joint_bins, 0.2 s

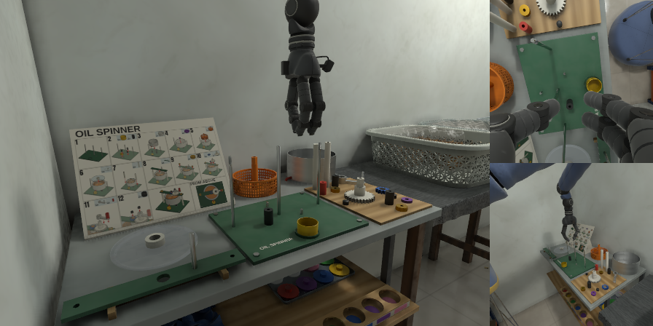R joints 118 28 -123 112 -63 17 25, 709 -112 260, -2 2 -100, -83 56 2, 30, tips 0 -27 177, 15 26 178, -15 25 178. Torso joints 739. Base. Camera 348 505 353, 65 -72 -25, -75 -66 -4

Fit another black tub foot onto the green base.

130 142 123 143 127 120 130 50 128 128 128 128 128 128 128 128 128 128 128 128 128
